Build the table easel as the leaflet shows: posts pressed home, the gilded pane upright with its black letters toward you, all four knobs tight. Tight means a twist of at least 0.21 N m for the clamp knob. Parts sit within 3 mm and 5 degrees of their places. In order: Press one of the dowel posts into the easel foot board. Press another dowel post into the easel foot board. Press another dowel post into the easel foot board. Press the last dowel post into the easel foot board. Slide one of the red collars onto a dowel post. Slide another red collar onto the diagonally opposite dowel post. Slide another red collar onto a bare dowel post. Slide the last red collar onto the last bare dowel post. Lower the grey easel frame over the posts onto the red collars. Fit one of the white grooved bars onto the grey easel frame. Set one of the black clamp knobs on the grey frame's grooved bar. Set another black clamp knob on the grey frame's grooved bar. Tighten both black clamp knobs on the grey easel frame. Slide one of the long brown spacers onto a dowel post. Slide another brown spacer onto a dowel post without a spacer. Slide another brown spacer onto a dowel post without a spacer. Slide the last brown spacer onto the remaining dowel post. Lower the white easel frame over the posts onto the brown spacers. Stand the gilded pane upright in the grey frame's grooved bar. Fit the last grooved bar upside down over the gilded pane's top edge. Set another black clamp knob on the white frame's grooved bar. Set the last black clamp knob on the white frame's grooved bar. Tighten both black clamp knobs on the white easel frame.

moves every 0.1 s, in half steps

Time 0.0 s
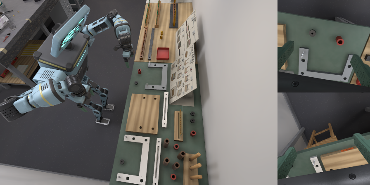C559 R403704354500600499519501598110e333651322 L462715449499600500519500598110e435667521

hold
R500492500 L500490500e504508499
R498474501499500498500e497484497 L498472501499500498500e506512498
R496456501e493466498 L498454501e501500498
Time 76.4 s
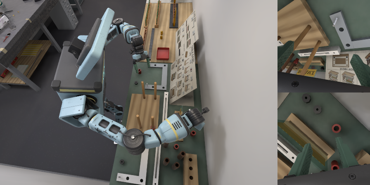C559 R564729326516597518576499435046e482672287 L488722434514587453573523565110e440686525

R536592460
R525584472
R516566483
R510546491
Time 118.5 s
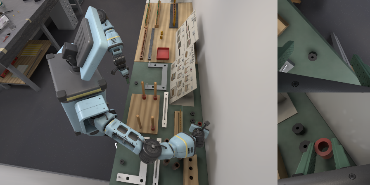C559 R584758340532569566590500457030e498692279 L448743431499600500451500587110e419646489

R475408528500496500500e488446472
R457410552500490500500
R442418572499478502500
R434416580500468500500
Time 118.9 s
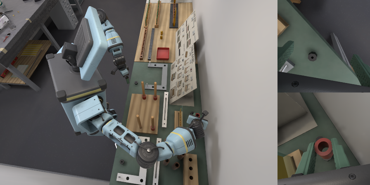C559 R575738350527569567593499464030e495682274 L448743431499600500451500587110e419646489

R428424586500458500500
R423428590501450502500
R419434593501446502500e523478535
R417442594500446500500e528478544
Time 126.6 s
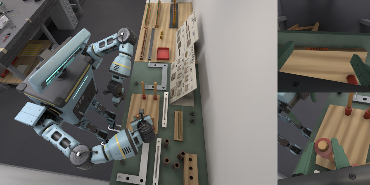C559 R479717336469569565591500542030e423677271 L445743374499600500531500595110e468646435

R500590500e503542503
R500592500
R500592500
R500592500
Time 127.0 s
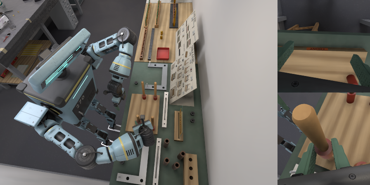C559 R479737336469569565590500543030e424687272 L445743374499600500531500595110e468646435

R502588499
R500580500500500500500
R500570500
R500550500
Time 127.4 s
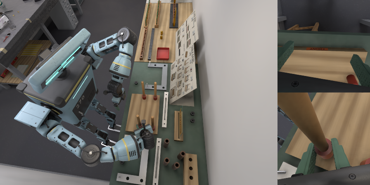C559 R479755336469568566590500543030e424697276 L445743374499600500531500595110e468646435

R500530500
R500514500
hold
hold
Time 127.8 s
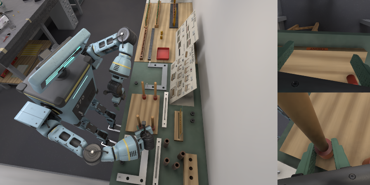C559 R479758336469568566590500543029e424699277 L445743374499600500531500595110e468646435

R500502500500500500516
hold
hold
hold
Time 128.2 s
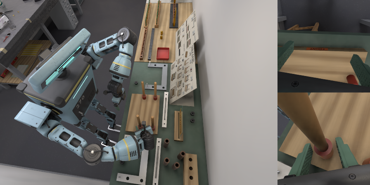C559 R479759336469568566590500543045e424700277 L445743374499600500531500595110e468646435

R502494493 L500490500499504498500
R507482483 L500472500499512496500
R514464469 L501442498498524494500
R520446456 L501408498497538490500
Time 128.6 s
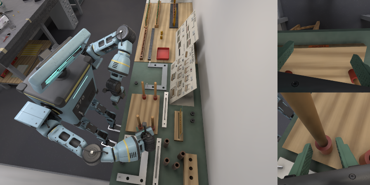C559 R480755333469569566590500543045e424698277 L446736374502600499540500592110e467643437

R518424457e506454492 L499382498496548487500e464442546
R511400474 L499372498495554485500e459442552
R503384489 L501368496493556483500e465460558
R499378498 L501368496490556486500e470476561
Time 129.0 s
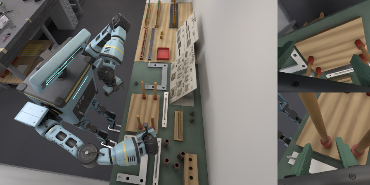C559 R483734326469569566591500542045e425686274 L446709373512599492572497569110e459632449

R502374499 L501378496490552488500e472480554
R502376501 L499398496491544492500e480490539
R510386499501500502517 L498426494494532493500e489496526
R526400496500502500500 L501456496497518497500
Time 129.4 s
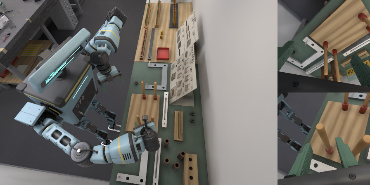C559 R484708326469569565591501542046e425673275 L445687372514597481591495542110e454629458

R543414496496506499500 L501474498498510499500
R563444494486526496500 L502486499
R577474492475548495500
R578494487471558494500
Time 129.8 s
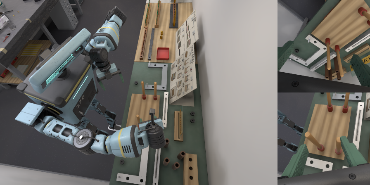C559 R497695325483576563597502524062e429665286 L446683372514597479592495538110e454629459

R569502486468560497500
R550506487466562500500
R533506490468562503500
R509506489469560507500
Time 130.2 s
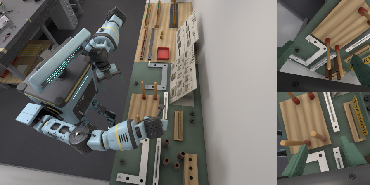C559 R508695322509590543598501478062e427658286 L446683372514597479592495538110e454629459

R491506490469560509500e475446487
R469504493472560512500e471440488
R449502496474560518500e470440497
R437502500477560521500
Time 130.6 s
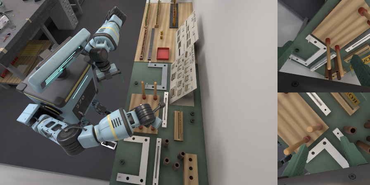C559 R502696320514598516578499437062e421645284 L446683372514597479592495538110e454629459

R432502502480558523500
R435500501484550522500
R448500501489540518500
R465500502493526512500
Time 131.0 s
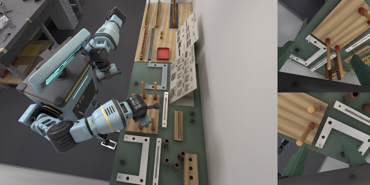C559 R489696320504600500549498413062e417637285 L446683372514597479592495538110e454629459

R478500502497516509500
R490500501497508505500
hold
hold
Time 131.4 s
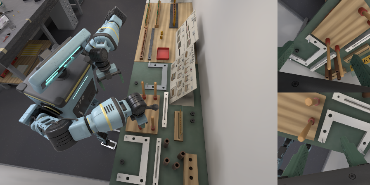C559 R486696320500600497542498409062e416636286 L446683372514597479592495538110e454629459

hold
B502502505
B504505513
B507508523
B510511533
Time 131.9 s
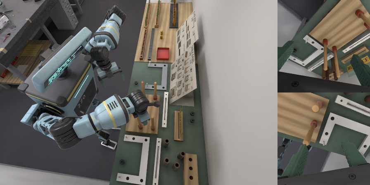C559 R488696324500600497545498411062e422636289 L447683375514597480591495541110e453629463

B514515541
B516518549
B518521556
B519523563
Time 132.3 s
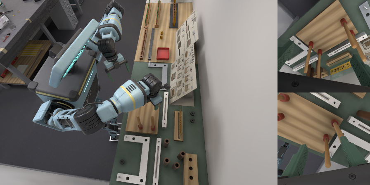C559 R505696350500600497558498419062e443636304 L456683393517597482584495554110e448629481

L499500502 B521525568
B522527573
B523529577
B524530579
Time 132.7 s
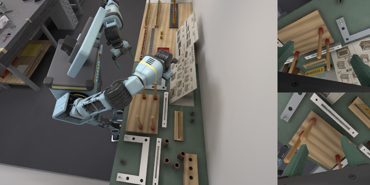C559 R520696390501600497575498433062e470636332 L463683422521597486570495572110e436629505

B524530580
B524530580
B524529579
B524528577
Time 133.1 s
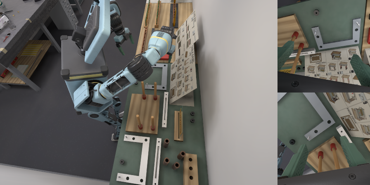C559 R527696437501600497589498454062e492636368 L463683454524597492550495586110e417629528

B522527574
B521526569
B520524564
B518521557
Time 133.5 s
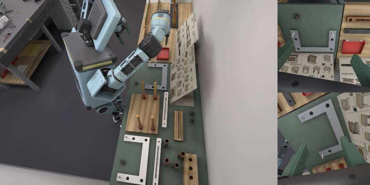C559 R523696479502600498596498473062e504636404 L457683482525597497531495595110e396629544

B515518550
B513515542
B511512534
B508509525
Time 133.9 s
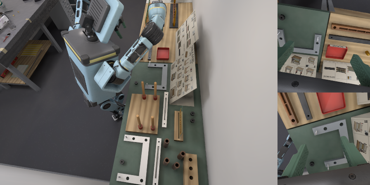C559 R516696502502600498599498485062e507636427 L451683497525597500519495598110e382629552

B505505515
B502502506
hold
hold
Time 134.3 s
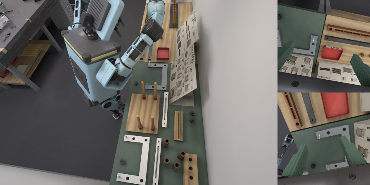C559 R514696509502600498599498489062e507636432 L449683501525597501515495599110e378629553

hold
hold
R503512491
R509524474
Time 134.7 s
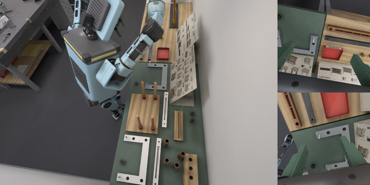C559 R514697508502600498599498489062e508636431 L449683501525597501515495599110e379629553

R515546452
R522564433
R527578421
R527584415
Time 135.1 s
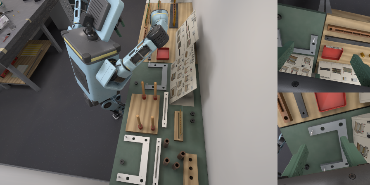C559 R518708497502600498599497490062e515638419 L449683501525597501515495599110e379629553

R526586413e545540426
R527584415e547556426
R529586414e542564425
R529584414500498500500e536570418
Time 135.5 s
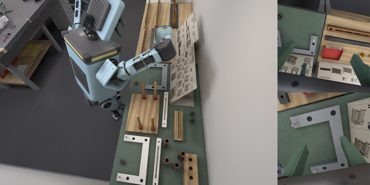C559 R524726478502600499599498490062e525649402 L449683501525597501515495599110e379629553

R527582415e527568423
R524582420e519568425
R522566433e511554438
R517552445
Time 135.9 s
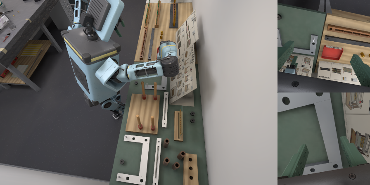C559 R530744460502600499600498491062e529663386 L449683501525597501515495599110e379629553

R512536463
R508520479e501520481
R503510491
hold
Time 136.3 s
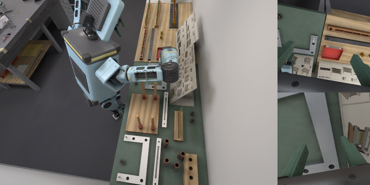C559 R533751453502600499600498491062e530667381 L449683501525597501515495599110e379629553

hold
R500512500
R500528500
R500544500
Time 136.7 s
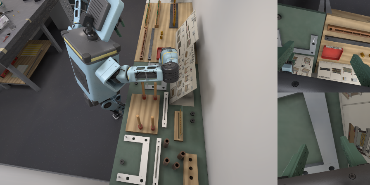C559 R533754453502600499600498491062e530669382 L449683501525597501515495599110e379629553

R500552500
R500552500
R500544500e503536503
R500540500
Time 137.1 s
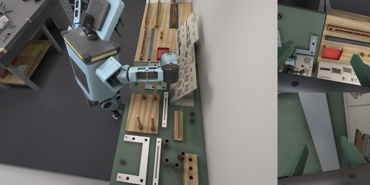C559 R532765454502600499600498491062e531675384 L449683501525597501515495599110e379629553

R499540498
R500534500
R500524500
hold
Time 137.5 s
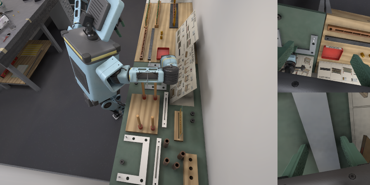C559 R532771453502600499600498491062e531679385 L449683501525597501515495599110e379629553

R500502500
hold
hold
R500500500500500500460
R500500500500500500460
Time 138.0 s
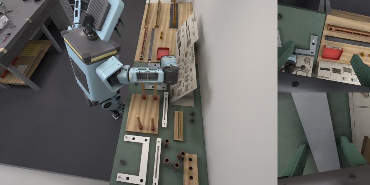C559 R532772453502600499600498491061e531679385 L449683501525597501515495599110e379629553

R500500500500500500460
R500500500500500500460
R500500500500500500490
R500500500500500500490
R500490500500500500490
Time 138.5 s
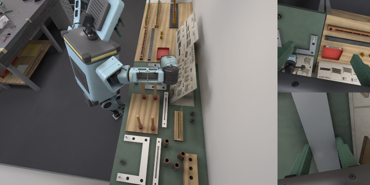C559 R532772453502600499600498491045e531679385 L449683501525597501515495599110e379629553

R500474500
R499448504
R498422507
R497402520501494502500
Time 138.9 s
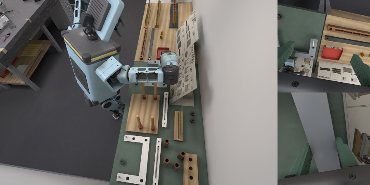C559 R532759454502600499600498491045e531675383 L449683501525597501515495599110e379629553

R495392539501480502500e497450518
R491390555498462501500e497446539
R492388563498448501500e495450547
R490386566500440500500e493454546
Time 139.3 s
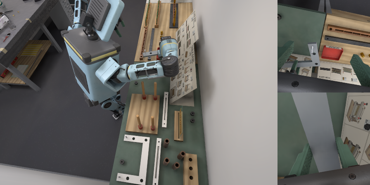C559 R531735466502600498597498523045e530664389 L449683501525597501515495599110e379629553

R490388566500438500500e490456551
R492388563501438502500e487456554
R492390563501438502500e484458557
R492402559500444500500
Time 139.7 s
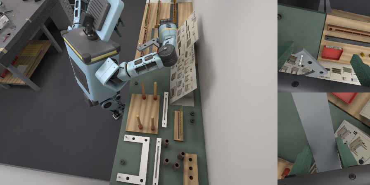C559 R529713478502600498579500561045e527655401 L449683501525597501515495599110e379629553

R492418548500454500500
R494440535500466500500
R498460521502478499500
R499478511500490500500
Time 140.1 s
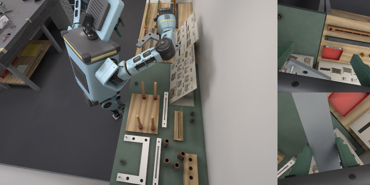C559 R527699487502600499559500581045e524650409 L449683501525597501515495599110e379629553

hold
hold
R500500500500500500500
hold
B500500498
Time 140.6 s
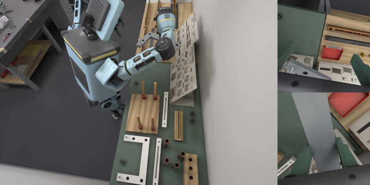C559 R527699487502600499559500581045e524650410 L449683501525597501515495599110e379629553

B499500491
B498500482
B497501472
B497501464
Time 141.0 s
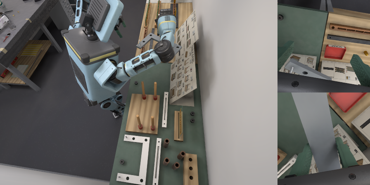C559 R529699480502600499563500578045e522650403 L451683498525597500520495598110e384629554

B496501455
B495501447
B494502440
B494502435
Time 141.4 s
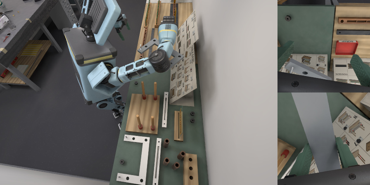C559 R533699459502600498574500567045e513650384 L459683489525597496535495594110e400629554

B494502430
B493503426
B493503422
B493502420
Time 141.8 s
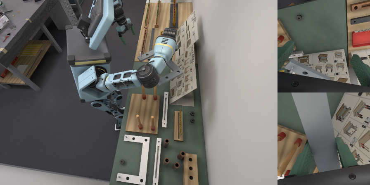C559 R531699428502600498587500549045e496650359 L466683474523597490555495583110e424629550

B493502419
B492503420
B492503422
B493502424
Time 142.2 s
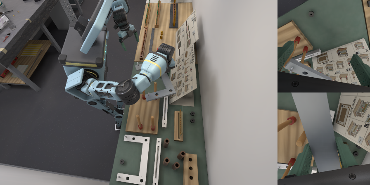C559 R522699396501600498597499526045e471650337 L470683456520597485574495567110e448629540

B494502428
R502500499499500502500 B494502433
B494502438
B495502444
